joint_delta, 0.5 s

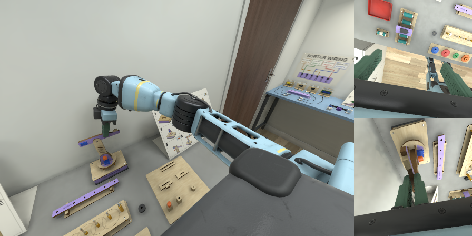R joints 100 10 -73 48 90 -86 -51, 626 -51 217, 4 34 -94, -100 3 -3, 7. L joints 5 128 25 102 130 -93 24, 373 400 418, 0 0 -100, 0 -100 0, 110. Torso joints 493. Base. Head -37 35. Camera 117 -53 579, 66 -49 -57, -60 -80 0

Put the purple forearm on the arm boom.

R491489500476499500487494
